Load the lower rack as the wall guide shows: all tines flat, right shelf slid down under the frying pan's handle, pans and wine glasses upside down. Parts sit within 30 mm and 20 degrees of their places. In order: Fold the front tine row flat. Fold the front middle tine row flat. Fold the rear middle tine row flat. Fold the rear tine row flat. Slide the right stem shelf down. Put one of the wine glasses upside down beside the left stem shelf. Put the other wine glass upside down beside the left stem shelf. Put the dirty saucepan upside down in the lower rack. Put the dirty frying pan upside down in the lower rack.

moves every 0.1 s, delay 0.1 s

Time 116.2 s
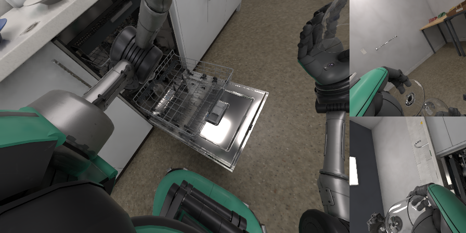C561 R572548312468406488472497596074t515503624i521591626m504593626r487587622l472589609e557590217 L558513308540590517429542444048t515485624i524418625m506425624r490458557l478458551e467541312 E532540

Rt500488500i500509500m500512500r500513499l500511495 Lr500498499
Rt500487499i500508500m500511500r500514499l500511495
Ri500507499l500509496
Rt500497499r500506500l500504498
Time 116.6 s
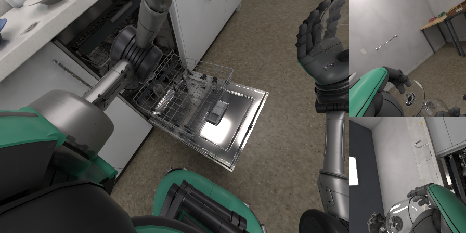C561 R572548312468406488472497596096t515489623i522603625m503605626r487602622l472601604e557590217 L558513308540590517429542444048t515485624i524418625m506425624r490457556l478458551e467541312 E532540

Rl500502499
hold
hold
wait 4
R503507500
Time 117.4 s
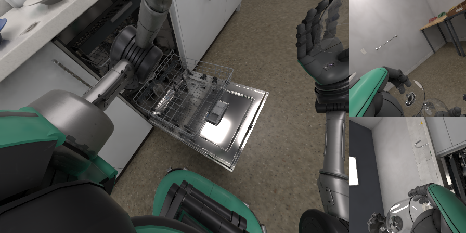C561 R572548312468406488472497596096t515488623i522606624m503606626r487606622l472604602e557590217 L558513308540590517429542444048t515485624i524418625m506425624r490457556l478458551e467540312 E532540

R508524503 Lt503484498i498514499
R514540505
R516545506
R523538501
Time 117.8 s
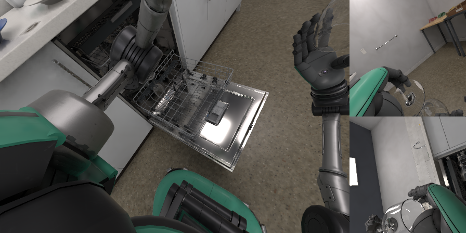C561 R574556313468406488472498596096t515488623i522606624m503606626r487606622l472604602e559589220 L558513308540590517429542444048t516485624i524418625m506426624r490457556l478458551e467541312 E532540

R536524491
R550511481 L497501510497496498500
R557503475501501498500 L491507533493488494500
R553497477501503492500 L484514553489481491500
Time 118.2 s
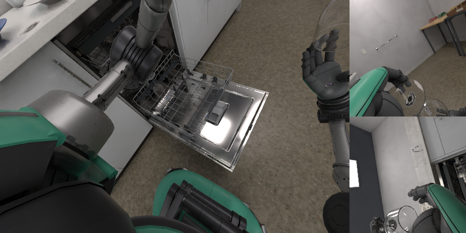C561 R588568311468406488472498596096t515488623i522606624m503606626r487606622l472604602e568583226 L558514309540590516430542442048t516485624i524418625m506426624r490457556l478458551e466541312 E532540

R539491485501507482500 L480519559488479491500e474519500
R524485492502510473500 L478522556488479492500e474518499
R515482495502512467500 L475525552489479493500t501484499i498513500
R511481497502513464500 L472529549490480494500
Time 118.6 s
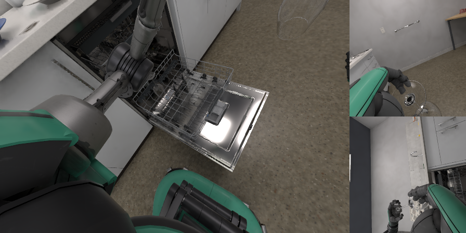C561 R605566304447416491480502598096t515488623i522606624m503606626r487606622l472604602e582575226 L551520331547587513454537419048t516485624i524418625m506427624r490457556l478458551e457548312 E532540

R509481497502514463500e524494478 L470531545491480496500
R508480497503514463500e522495474 L468534542492481497500
R507480497502514464500 L466536538492481499500
R506481497502514464500 L464539534492481500500
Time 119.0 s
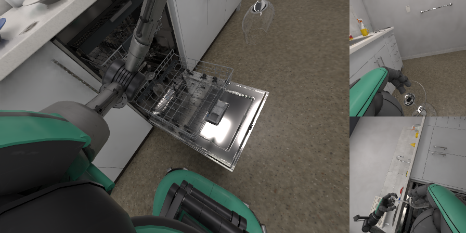C561 R608560303411453502500503600096t515488623i522606624m503606626r487606622l472604602e592572218 L539533350549586515481527406049t515486624i523417625m506427623r490457556l478458551e447556310 E532540

R506480497502514464500 L463539532492481500500
R505480496502514463500 L461540529493482500500e476510491
R504480496502514463500 L459540525493483502500
R503480496502514464500 L457541520493483503500
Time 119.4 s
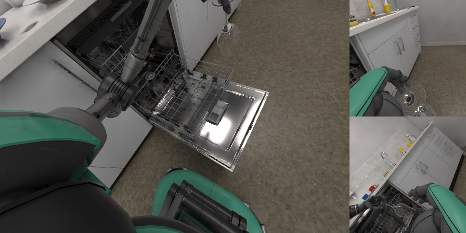C561 R610554303402503520520495598096t515488623i522606624m503606626r487606622l472604602e599569207 L524550364545588517506516401049t515486624i523416625m506427623r490457556l478458551e438561306 E532540

R503481497502514464500 L457541517494483503500
R502482497502513464500 L456541515494484503500
R501481497502513464500 L456541513494484504500
R500482497502514464500 L454541510494484505500e479504489
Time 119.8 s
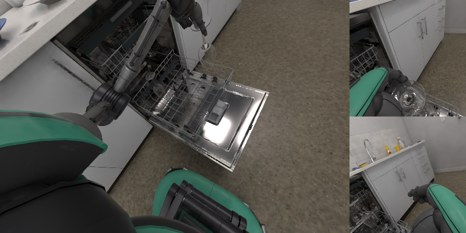C561 R612549302422549538531479593096t515488623i522606624m503606626r487606622l472604602e604565195 L506567372538591518529507404049t515486624i523416625m506427623r490457556l478458551e429565301 E532540

R499483497503514463500 L453540505494484506500e478503489
R499485497502513463500 L452539501494485506500e477502488
R499486498502513464500 L452539499494485506500
R500486499502514464500 L451538498495486506500t501484498m500501500
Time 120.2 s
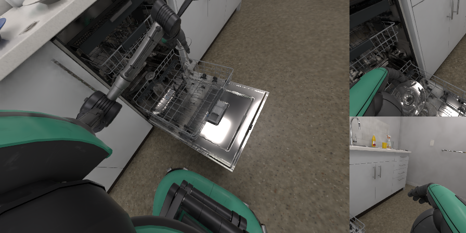C561 R614543302465579551532459585096t515488623i522606624m503606626r487606622l472604602e608558185 L487584375527595517549502413049t515486624i523416625m506427623r490457556l478458551e420567296 E532540

R499487499502514463500 L451538496495486507500
R500489499502511469500 L450536493494486508500
R500494499501506483500 L450534489494486508500
L449531485495487509500
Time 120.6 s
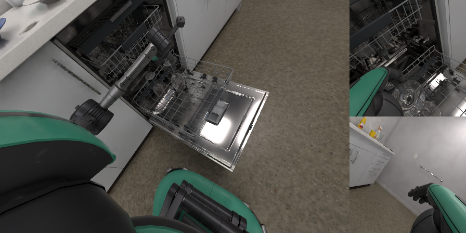C561 R616538301515582555522443579096t515488623i522606624m503606626r487606622l472604602e610554182 L466600373515598514565501424049t515485624i523416625m506426624r490457556l478458551e412568290 E532540

L449530483495487509500e479494487
L448530482495487509500
L448530482494487509500
L458525485495490508500
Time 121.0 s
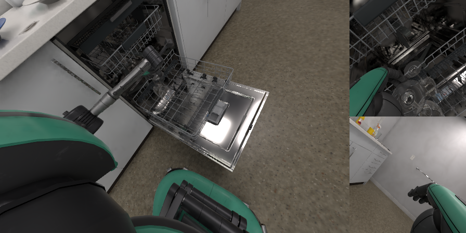C561 R616537301520581555521442579096t515488623i522606624m503606626r487606622l472604602e610554182 L445613367501600509578504437049t515485624i523416625m506426624r490457556l478458551e403566285 E532540

L477512492
hold
L500498500500499500500
hold
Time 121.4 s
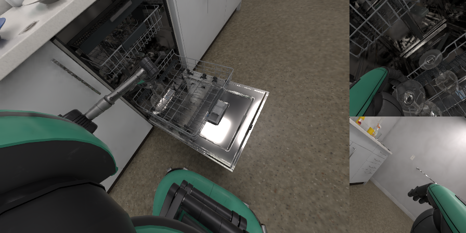C561 R616537301519581555521442579096t515488623i522606624m503606626r487606622l472604602e610554182 L433620363494600504583507444049t515485624i523416625m506426624r490457556l478458551e400565282 E532540

hold
hold
hold
L501499500
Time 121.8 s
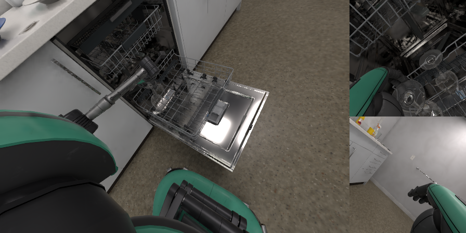C561 R616537301519581555521442579096t515488623i522606624m503606626r487606622l472604602e610554182 L433620363494600504583507445049t515485624i523416625m506426624r490457556l478458551e401565282 E532540

hold
hold
hold
Li499514499m500503500
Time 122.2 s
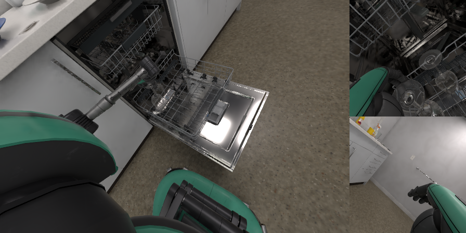C561 R616537301519581555521442579096t515488623i522606624m503606626r487606622l472604602e610554182 L433620363494600504583507445049t515485624i523416625m506426624r490457556l478458551e401566282 E532540

hold
hold
hold
hold
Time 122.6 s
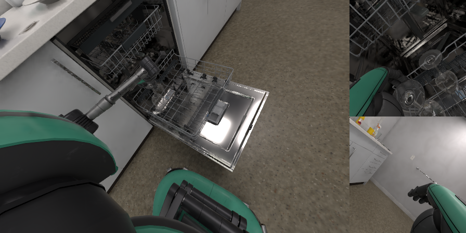C561 R616537301519581555521442579096t515488623i522606624m503606626r487606622l472604602e610554182 L433620363494600504583507445049t515485624i523417625m506426624r490457556l478458551e401566282 E532540

hold
hold
hold
hold
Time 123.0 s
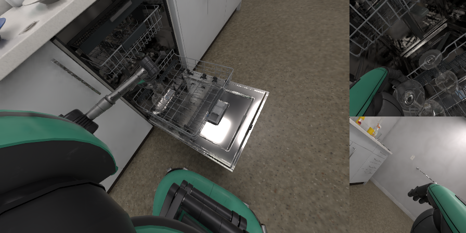C561 R616537301519581555521442579096t515488623i522606624m503606626r487606622l472604602e610554182 L433620363494600504583507445049t515485624i523417625m506426624r490457556l478458551e401566282 E532540

hold
hold
hold
hold
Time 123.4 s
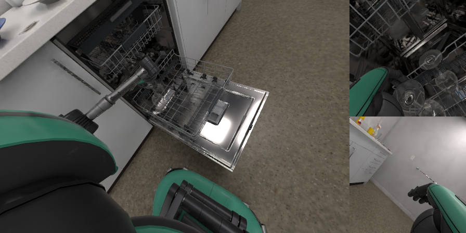C561 R616537301519581555521442579096t515488623i522606624m503606626r487606622l472604602e610554182 L433620363494600504583507445049t515485624i523417625m506426624r490457556l478458551e401566282 E532540

hold
hold
Lt503484499m500504499
hold
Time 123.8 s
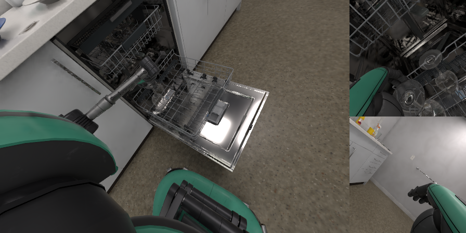C561 R616537301519581555521442579096t515488623i522606624m503606626r487606622l472604602e610554182 L433620363494600504583507445049t515485624i523417625m506426624r490457556l478458551e401566282 E532540

hold
hold
hold
hold
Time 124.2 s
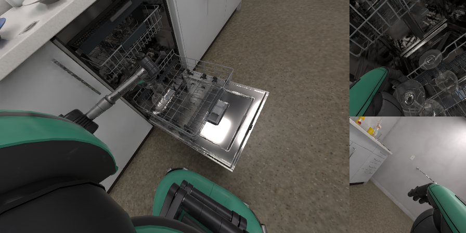C561 R616537301519581555521442579096t515488623i522606624m503606626r487606622l472604602e610554182 L433620363494600504583507445049t516486624i523417625m506426624r490457556l478458551e401566282 E532540

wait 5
Lt501483498i499514499m500503499
hold
hold
hold
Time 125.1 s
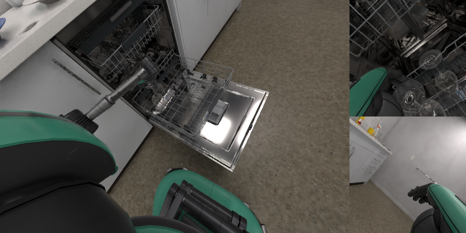C561 R616537301519581555521442579096t515488623i522606624m503606626r487606622l472604602e610554182 L433620363494600504583507445049t515486624i524417625m506427624r490457556l478458551e401566282 E532540

hold
hold
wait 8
L490506504502500499500
L480514509504501497500
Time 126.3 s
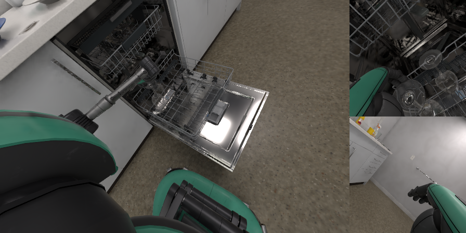C561 R616537301519581555521442579096t515488623i522606624m503606626r487606622l472604602e610554182 L433620363494600504583507445049t515486624i524417625m506427624r490457556l478458551e401566282 E532540

L474519511504501496500
L474518511504500496500
L477514511504500497500
L479509510504500498500e494494497
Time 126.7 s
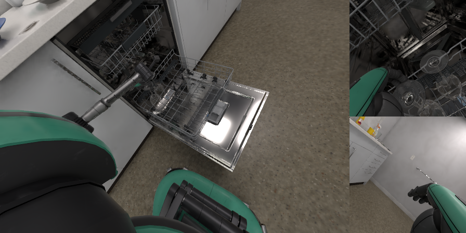C561 R616537301519581555521442579096t515488623i522606624m503606626r487606622l472604602e610554182 L425627367499600509583506444048t515486624i524417625m506427624r490457556l478458551e398564279 E532540

L483505509
L485502508
L487501508
L488499508500500500500
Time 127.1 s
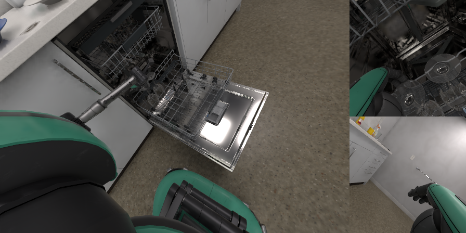C561 R616538301519581555521442579096t515488623i522606624m503606626r487606622l472604602e610554182 L418631371501599512583506445048t515486624i524417625m506427624r490457556l478458551e396563279 E532540

L492498505
L497499502
hold
hold
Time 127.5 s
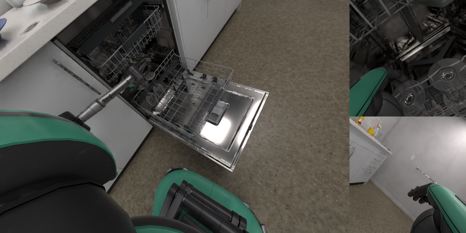C561 R616538301519581555521442579096t515488623i522606624m503606626r487606622l472604602e610554182 L414631373501599512583506444048t515486624i524417625m506427624r490457556l478458551e396563279 E532540

hold
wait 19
L497500501
L495501503
L495504503
